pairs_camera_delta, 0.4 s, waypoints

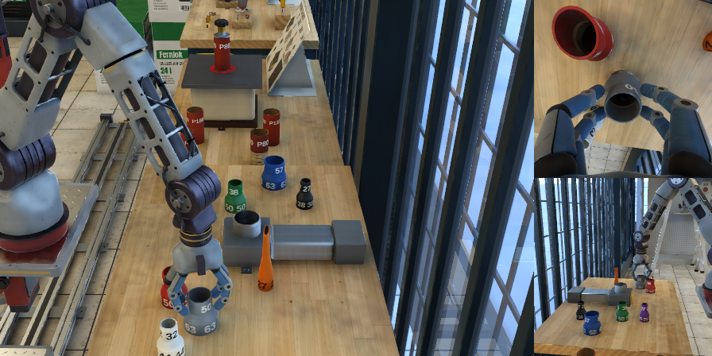R -132 241 1235, -1 87 50, 97 -12 23, 49, tips 18 -33 146, 18 32 146, -18 32 146, -18 -32 146. Camera 896, 1 -86 -50

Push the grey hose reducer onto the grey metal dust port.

position x=+0 y=+0 z=+0 rotation rx=-0.2 ry=+0.0 rz=+0.1 grip=-7 thumb thumb_x=+0 thumb_y=+5 thumb_z=+0 index index_x=+0 index_y=-4 index_z=+0 middle middle_x=+0 middle_y=-4 middle_z=+0 ring ring_x=+0 ring_y=+4 ring_z=+0
